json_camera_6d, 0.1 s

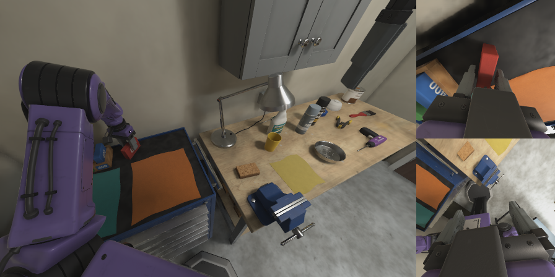R 262 -80 193, 0 71 71, 97 18 -18, 94. L -388 38 690, 0 71 71, 98 14 -14, 42. Base. Head 15 45. Camera 1524, 0 -71 -71
{"right": {"position": [0.262, -0.080, 0.193], "rotation": [0.257, -0.685, 0.682, 0.967, 0.182, -0.180], "gripper": 0.094}, "left": {"position": [-0.388, 0.038, 0.690], "rotation": [0.193, -0.693, 0.695, 0.981, 0.137, -0.136], "gripper": 0.042}, "base": [0.000, 0.000, 0.000], "head": [0.261, 0.786]}

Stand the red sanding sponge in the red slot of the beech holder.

{"right": {"position": [0.261, -0.080, 0.193], "rotation": [0.257, -0.684, 0.682, 0.966, 0.183, -0.181], "gripper": 0.094}, "left": {"position": [-0.389, 0.038, 0.691], "rotation": [0.193, -0.693, 0.695, 0.981, 0.137, -0.136], "gripper": 0.002}, "base": [0.000, 0.000, 0.000], "head": [0.259, 0.785]}
